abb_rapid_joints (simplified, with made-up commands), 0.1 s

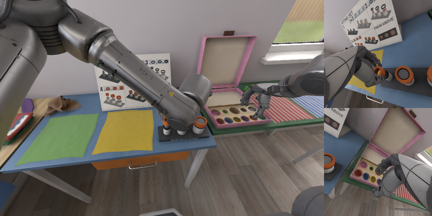R joints 118 118 -111 128 -101 62 -134, 445 -421 917, 0 0 -100, 99 -17 0, 60, tips 12 13 134, 26 89 135, 7 89 136, -11 44 71. L joints 118 21 -96 123 86 -89 153, 479 -88 867, -1 1 -100, -87 -50 0, 29, tips 15 -27 134, 26 -71 135, 7 -74 136, -11 -46 60. Torso joints 544. Base. Head -8 42. Camera 137 -14 1249, 74 -10 -67, -14 -99 0
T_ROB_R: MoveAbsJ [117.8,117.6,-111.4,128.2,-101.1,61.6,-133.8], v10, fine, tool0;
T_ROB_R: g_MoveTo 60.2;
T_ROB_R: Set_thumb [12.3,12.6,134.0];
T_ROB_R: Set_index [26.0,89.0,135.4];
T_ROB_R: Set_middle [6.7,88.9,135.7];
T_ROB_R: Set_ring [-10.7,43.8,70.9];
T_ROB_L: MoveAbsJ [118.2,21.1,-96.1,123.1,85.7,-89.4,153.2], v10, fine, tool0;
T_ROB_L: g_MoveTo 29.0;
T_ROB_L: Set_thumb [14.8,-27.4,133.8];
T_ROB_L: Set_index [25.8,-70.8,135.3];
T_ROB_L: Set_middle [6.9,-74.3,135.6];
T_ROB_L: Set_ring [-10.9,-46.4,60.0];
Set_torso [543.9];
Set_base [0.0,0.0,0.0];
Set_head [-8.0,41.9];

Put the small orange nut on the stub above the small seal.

T_ROB_R: Set_thumb [12.0,12.2,134.5];
T_ROB_R: Set_index [26.0,89.3,135.4];
T_ROB_R: Set_middle [6.5,89.3,135.6];
T_ROB_R: Set_ring [-11.2,43.0,70.6];
T_ROB_L: g_MoveTo 13.8;
T_ROB_L: Set_thumb [15.8,-58.6,122.8];
T_ROB_L: Set_index [23.5,-55.9,130.6];
T_ROB_L: Set_middle [6.2,-55.8,128.0];
T_ROB_L: Set_ring [-10.9,-46.5,59.9];
Set_head [-7.8,41.8];
